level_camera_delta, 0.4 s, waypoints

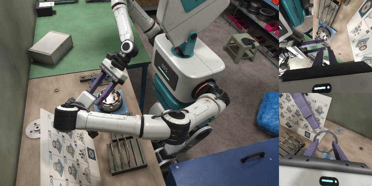R -165 675 572, -57 66 -49, -64 2 77, 60. L -172 631 503, 2 67 74, -60 60 -53, 20. Base. Camera 855, 3 74 67, 100 -5 0

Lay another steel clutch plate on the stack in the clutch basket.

R515521533515514473502 L534513470479516508500 B500500500
